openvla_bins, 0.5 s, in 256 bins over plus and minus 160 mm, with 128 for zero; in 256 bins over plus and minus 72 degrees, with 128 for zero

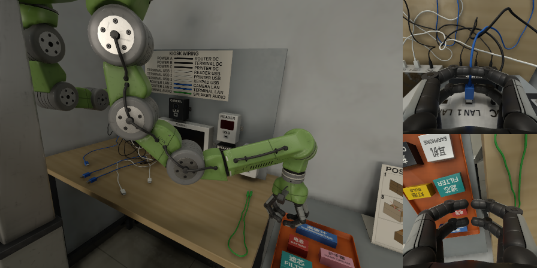R 255 269 614, -3 95 32, -77 -23 59, 3, tips 19 -9 131, 18 10 130, -18 9 131, -18 -9 130. L -400 -69 1198, -4 95 31, -87 -18 46, 0, tips 18 6 128, 18 -4 128, -18 -14 130, -18 14 130. Base. Camera 1336, 6 -96 -28

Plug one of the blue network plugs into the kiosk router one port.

128 128 128 128 128 128 5 128 128 128 128 128 128 128 128 128 128 128 128 132 126 134 128 128 128 0 128 128 128 128 128 128 128 128 128 128 128 128 128 128 128
